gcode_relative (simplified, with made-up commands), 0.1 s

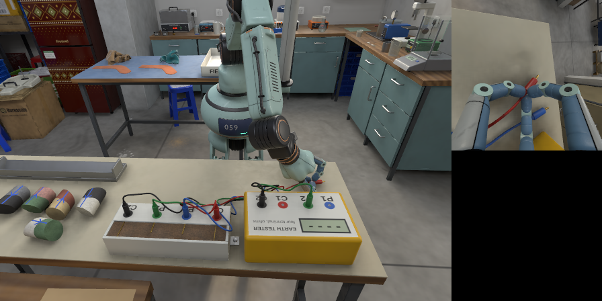R 470 234 17, -25 57 -79, 64 70 30, 5, tips 0 -11 132, 9 5 132, -10 5 132. Base. Camera 1052 30 516, -83 -6 -56, -6 100 -3

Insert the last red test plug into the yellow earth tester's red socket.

G91 G1 X0.1 Y-0.1 Z6.3 A0.0 B0.0 C0.0 S0.0
M100 (index) -1.2 -0.9 -1.6
